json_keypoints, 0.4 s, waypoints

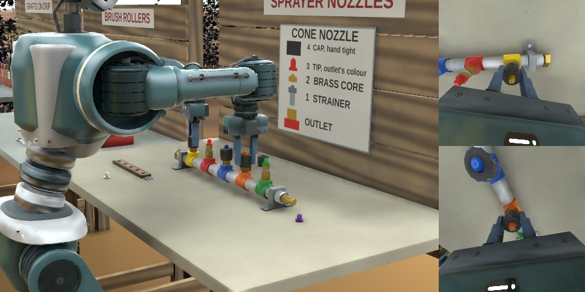R 509 46 95, 0 0 -100, 98 -21 0, 32. L 511 329 95, 0 0 -100, 29 96 0, 32. Base. Camera -441 -1351 499, 52 83 -21, 85 -53 0
{"right": {"points": [509.1, 45.2, 214.6, 483.6, 51.1, 94.6, 534.6, 40.3, 94.6]}, "left": {"points": [510.5, 329.2, 215.2, 518.5, 354.2, 95.3, 503.5, 304.3, 95.2]}, "base": [0.0, 0.0, 0.000]}

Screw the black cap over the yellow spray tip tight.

{"right": {"points": [509.9, 44.6, 214.6, 478.3, 51.8, 94.6, 541.6, 38.5, 94.6]}, "left": {"points": [509.8, 328.6, 215.3, 519.5, 358.9, 95.3, 501.3, 298.4, 95.2]}, "base": [-0.1, -0.1, 0.000]}
